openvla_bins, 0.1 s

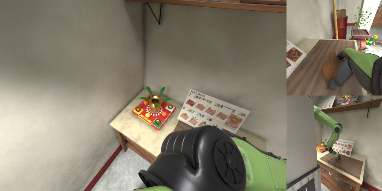R 422 417 702, 25 17 95, 80 52 -30, 78, tips 14 3 125, 22 95 126, 4 96 125, -12 91 121. Base. Head -50 45. Camera 1650, 0 -71 -71

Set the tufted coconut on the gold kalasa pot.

120 129 127 139 130 143 167 128 128 128 128 128 128 128 128 128 128 128 128 128 128 128 128 128
